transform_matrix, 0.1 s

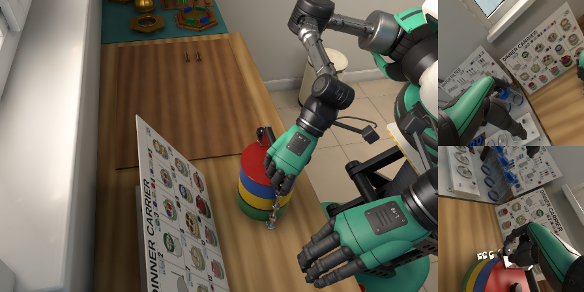R 507 111 187, 11 -12 -99, 73 69 0, 2, tips 3 35 125, 28 59 126, 7 44 70, -9 40 63, -22 39 57. L 505 334 315, 0 0 -100, -100 0 0, 96, tips 15 12 123, 21 -106 124, 4 -106 125, -13 -107 122, -28 -104 102. Base. Camera 738 527 802, -14 -66 -74, -98 18 2
right matrix: -0.678 0.726 0.114 0.507 0.717 0.687 -0.116 0.111 -0.163 0.003 -0.987 0.187; gripper: 0.002; thumb: 0.003 0.035 0.125; index: 0.028 0.059 0.126; middle: 0.007 0.044 0.070; ring: -0.009 0.040 0.063; little: -0.022 0.039 0.057
left matrix: 0.000 -1.000 -0.001 0.505 -1.000 0.000 0.000 0.334 0.000 0.001 -1.000 0.315; gripper: 0.096; thumb: 0.015 0.012 0.123; index: 0.021 -0.106 0.124; middle: 0.004 -0.106 0.125; ring: -0.013 -0.107 0.122; little: -0.028 -0.104 0.102
base: 0.000 0.000 0.000

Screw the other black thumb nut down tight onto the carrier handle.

right matrix: -0.677 0.727 0.114 0.507 0.717 0.687 -0.118 0.110 -0.164 0.002 -0.986 0.186; gripper: 0.000; thumb: 0.014 0.040 0.123; index: 0.022 0.053 0.123; ring: -0.009 0.040 0.062; little: -0.021 0.039 0.057
left matrix: 0.000 -1.000 0.000 0.505 -1.000 0.000 0.000 0.334 0.000 0.000 -1.000 0.315
